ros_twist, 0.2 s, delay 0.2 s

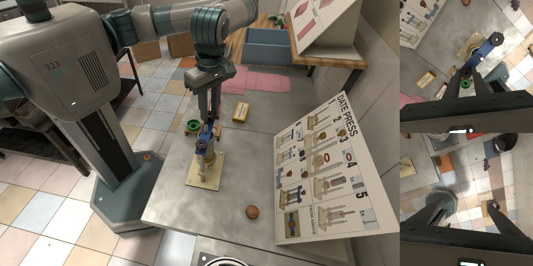R 468 -392 1242, 0 0 -100, 0 -100 0, 128. L 513 163 1049, 0 1 -100, -28 -96 -1, 31. Base. Camera 774 -206 1473, -42 51 -75, 80 61 -3

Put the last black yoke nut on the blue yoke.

right_twist: {linear: {x: 0.000, y: 0.000, z: 0.000}, angular: {x: 0.00, y: 0.00, z: 0.00}}
right_gripper: {position: 0.128}
left_twist: {linear: {x: -0.002, y: 0.002, z: 0.009}, angular: {x: 0.00, y: 0.00, z: 0.00}}
left_gripper: {position: 0.023}
cmd_vel: {linear: {x: 0.000, y: 0.000}, angular: {z: 0.00}}
